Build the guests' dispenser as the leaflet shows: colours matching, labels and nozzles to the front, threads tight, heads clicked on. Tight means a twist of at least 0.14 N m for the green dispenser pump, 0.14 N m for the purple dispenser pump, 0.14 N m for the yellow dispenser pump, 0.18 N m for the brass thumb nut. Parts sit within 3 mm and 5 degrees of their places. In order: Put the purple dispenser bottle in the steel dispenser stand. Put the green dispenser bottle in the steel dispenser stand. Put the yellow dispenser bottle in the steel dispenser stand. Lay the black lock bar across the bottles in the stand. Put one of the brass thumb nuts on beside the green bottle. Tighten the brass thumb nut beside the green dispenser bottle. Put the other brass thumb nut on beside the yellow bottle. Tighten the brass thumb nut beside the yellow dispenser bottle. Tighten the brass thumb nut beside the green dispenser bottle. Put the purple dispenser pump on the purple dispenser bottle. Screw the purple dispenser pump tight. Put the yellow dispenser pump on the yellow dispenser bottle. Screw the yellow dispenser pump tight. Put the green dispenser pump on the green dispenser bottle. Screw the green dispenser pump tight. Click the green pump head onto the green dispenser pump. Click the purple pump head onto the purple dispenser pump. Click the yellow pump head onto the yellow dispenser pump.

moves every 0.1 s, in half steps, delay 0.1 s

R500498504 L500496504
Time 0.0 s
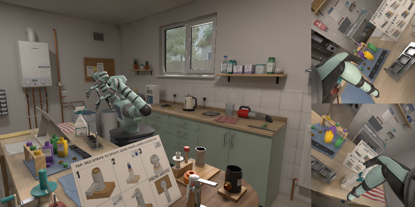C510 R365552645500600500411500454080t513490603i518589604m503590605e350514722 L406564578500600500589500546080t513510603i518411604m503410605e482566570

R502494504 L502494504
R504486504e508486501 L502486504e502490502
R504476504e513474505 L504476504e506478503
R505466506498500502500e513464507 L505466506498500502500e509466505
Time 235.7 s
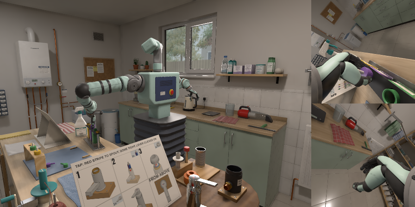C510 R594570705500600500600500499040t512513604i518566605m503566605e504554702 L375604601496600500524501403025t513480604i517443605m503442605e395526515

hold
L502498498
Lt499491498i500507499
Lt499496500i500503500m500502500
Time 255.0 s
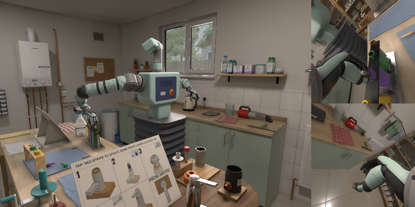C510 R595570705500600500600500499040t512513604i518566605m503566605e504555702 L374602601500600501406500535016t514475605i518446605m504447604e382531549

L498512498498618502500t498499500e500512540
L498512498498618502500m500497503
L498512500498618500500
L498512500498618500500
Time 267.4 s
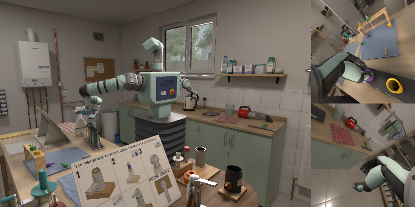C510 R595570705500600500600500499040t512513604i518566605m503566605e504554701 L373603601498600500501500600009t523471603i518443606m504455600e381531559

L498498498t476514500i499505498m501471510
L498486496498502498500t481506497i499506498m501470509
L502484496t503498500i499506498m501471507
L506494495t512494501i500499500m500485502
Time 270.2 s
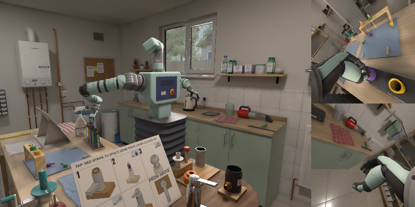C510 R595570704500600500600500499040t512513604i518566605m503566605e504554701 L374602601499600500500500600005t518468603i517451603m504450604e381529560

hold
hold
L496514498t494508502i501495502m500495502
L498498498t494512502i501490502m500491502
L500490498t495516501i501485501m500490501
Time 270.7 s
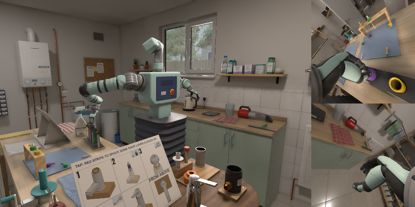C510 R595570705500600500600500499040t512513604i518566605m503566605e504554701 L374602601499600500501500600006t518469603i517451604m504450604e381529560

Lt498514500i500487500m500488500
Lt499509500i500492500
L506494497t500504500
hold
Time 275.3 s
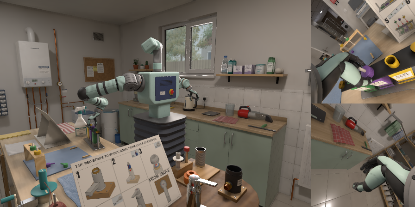C510 R594570705500600500600500499040t512513604i518566605m503566605e504554702 L374606601500600500559500581031t512483604i517436605m503442604e383535552

Lt500501500i500501500m500497500
L504498498500480500500
L502498498500446500500m499501500
L500496500500428500500
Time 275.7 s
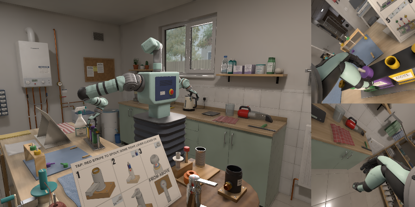C510 R594570705500600500600500499040t512513604i518566605m503566605e504554702 L375606601500600500553500585040t513487604i517434605m504434605e382534553

L500496500500424500500
L502496500500442500500
L502496500
L502498498500496500500
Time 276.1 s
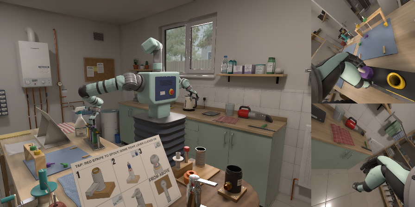C510 R594570705500600500600500499040t512513604i518566605m503566605e504554702 L374606601500600500504500600040t513487604i517434605m503434605e381531559

hold
hold
hold
L502496498t500497500i501503500m500503500
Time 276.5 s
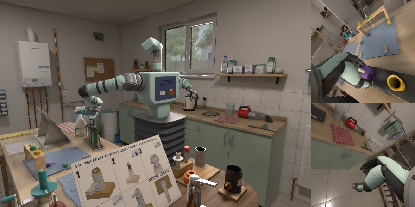C510 R594570705500600500600500499040t512513604i518566605m503566605e505554702 L375606601500600500502500600040t513487604i517434605m503434605e381531560

Lt500495500i501505500m500505500
hold
Lt500496500i500505500m500504500
Lt500497500i500505500m500504500
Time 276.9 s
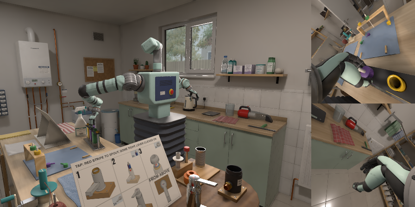C510 R594570705500600500600500499040t512513604i518566605m503566605e505554702 L375606601500600500503500600032t513483604i518439605m503439605e381531560

Lt500497500m500504500
Lt500501500i500499500m500504500
L502498498500504500500m500504500
L502498498500522500500m500505500
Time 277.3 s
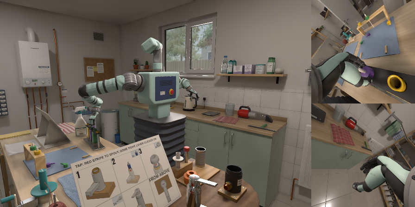C510 R594570705500600500600500499040t512513604i518566605m503566605e505554702 L375606601500600500503500600028t513483604i518440605m503443605e381531559

L502496498500540500500t500493499i499505499m500501500
L502496498500550500500t501484497i499510498m500502499
L502498498500552500500t501482496i499511498
L502498498500552500500t500481495i500512497m501504498
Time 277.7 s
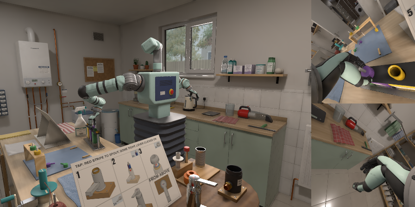C510 R594570705500600500600500499040t512513604i518566605m503566605e505554702 L375606601501600500534500594025t514481604i517441605m503445605e381532557

L502496498500548500500t499480494i500515496m501505498e507520469
L500498498502528502500t497478493i500518495m501506498
L498498500502510502500t497476491i500520493m500506497
Lt496473489i500522492
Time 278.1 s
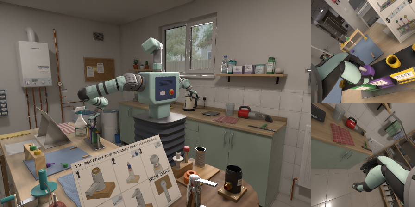C510 R595570705500600500600500499040t512513604i518566605m503566605e505555702 L375606600500600500558500582022t518479604i517441605m503447604e383535552

hold
Lt497479493i500516495m501504498
Lt498493499i500506499m501501500
Lt500501500i500499500m500499500
Lt500502500m500499500
Lt500502500i500498500m500498500
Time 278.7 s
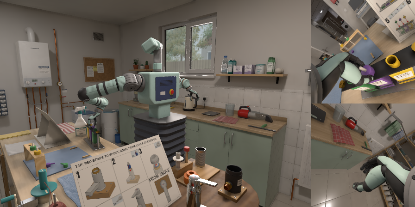C510 R594570705500600500600500499040t512513604i518566605m503566605e504555702 L375606600500600500558500581025t518480604i516439605m503446604e383535552

Lt500502500i500498500m500497500
Lt499505500i500495500m500492500
Lt497508500i501493500m501487500
Lt496506500i501495500
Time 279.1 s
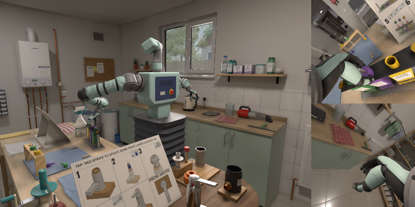C510 R594570705500600500600500499040t512513604i518566605m503566605e504555702 L374606601500600500559500581033t518484604i516436606m503440604e383535552

Li501498500m501494501
Lt497501500
hold
hold
hold
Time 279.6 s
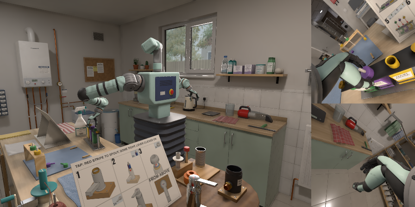C510 R594570705500600500600500499040t512513604i518566605m503566605e505554702 L374606601500600500558500581044t513489604i517432606m504432605e383535552

L502494498
L502478498
L502456498
L502430498
L502406500
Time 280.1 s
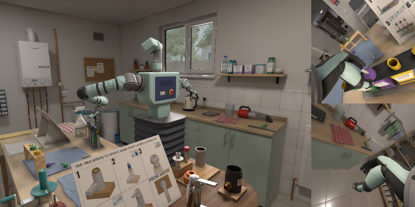C510 R594570705500600500600500499040t512513604i518566605m503566605e505554702 L375601601500600500559500581044t513489604i517432606m504432605e382532551

L502394500
L502394498
L502414498
L502442498
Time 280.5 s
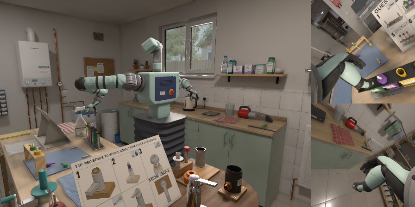C510 R594570705500600500600500499040t512513604i518566605m503566605e505554702 L375579601500600501559500581044t513489604i517432606m504432605e380515549

L500470500
L500488500
hold
hold
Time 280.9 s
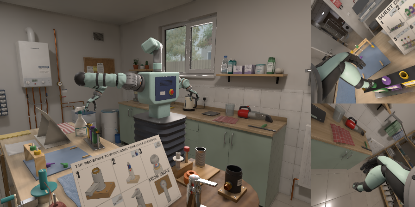C510 R594570705500600500600500499040t512513604i518566605m503566605e505555702 L375572601500600500558500581044t513489604i517432606m504432605e381510549

hold
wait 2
L502498496
hold
hold
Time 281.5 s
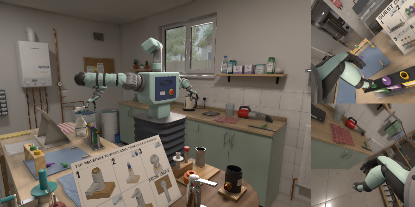C510 R594570705500600500600500499040t512513604i518566605m503566605e505554702 L374572600500600500558500581044t513489604i517432606m504432605e381510549

hold
L502496500500498500500
L500498502504492500500
L497502506512482503500e500514496
L491506511520468504500
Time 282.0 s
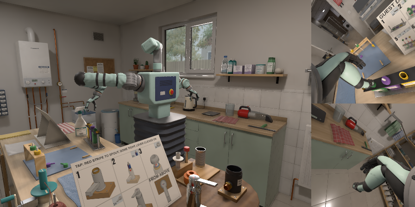C510 R594570705500600500600500499040t512513604i518566605m503566605e505554702 L374572601500600503555498584044t513489604i517432606m504432605e381510549

Re498500500 L485510515528452503500e501532490
Re496500500 L479512516535438505500e502546484
L471514513539424504500e506550475
L462514506543408504500e509552471
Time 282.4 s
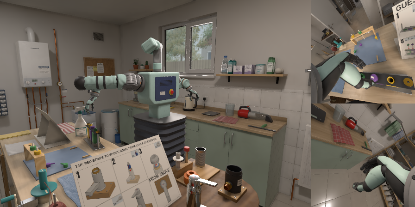C510 R594570705500600500600500499040t512513604i518566605m503566605e504554702 L370575605491597524517478596044t513489604i517432606m504432605e381517547

L453516495544394502500e513552467
L444518479542380498500e518556460
L436518458540368494500e525560451
L429520435537360490500e533558443
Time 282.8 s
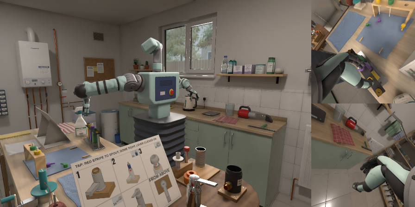C510 R594570705500600500600500499040t512513604i518566605m503566605e504554702 L357579603464587534442451564044t513489604i517432606m504432605e384528539

L427522411533352487500e538552438
L429520386530348481500e544546435
L432520362528346479500e550536431
L440518343526348477500e555530430
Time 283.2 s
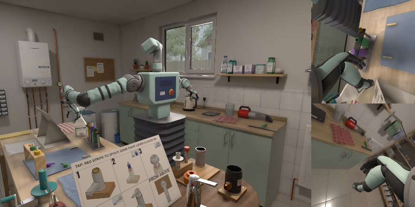C510 R594570705500600500600500499040t512513604i518566605m503566605e505554702 L340584580452588502419457460044t513489604i517432606m504432605e392540526

L451512326526354477500e558524432
L464504317526360479500e560514432
L476496315524370482500e558504438
L489486322523382486500e555496444
